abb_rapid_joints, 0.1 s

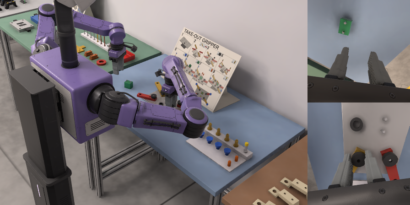R joints 71 45 110 113 -55 -126 -173, 451 -144 949, 0 0 -100, 98 21 0, 27. L joints 126 59 53 118 76 92 -41, 444 242 971, 1 0 -100, -91 -42 0, 40. Torso joints 746. Base. Camera -562 -1171 1938, 55 62 -56, 75 -66 1
T_ROB_R: MoveAbsJ [70.7,44.8,110.4,113.1,-55.4,-126.1,-172.6], vmax, fine, tool0;
T_ROB_R: g_MoveTo 26.8;
T_ROB_L: MoveAbsJ [126.0,59.0,52.7,118.2,75.8,91.8,-40.8], vmax, fine, tool0;
T_ROB_L: g_MoveTo 40.3;
Set_torso [746.5];
Set_base [0.0,0.0,0.0];

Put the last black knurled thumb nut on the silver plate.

T_ROB_R: MoveAbsJ [71.4,45.0,109.3,113.1,-55.9,-124.9,-167.8], vmax, fine, tool0;
T_ROB_R: g_MoveTo 0.2;
T_ROB_L: MoveAbsJ [126.0,58.9,52.7,118.1,75.9,91.8,-40.9], vmax, fine, tool0;
Set_base [0.2,0.0,0.0];
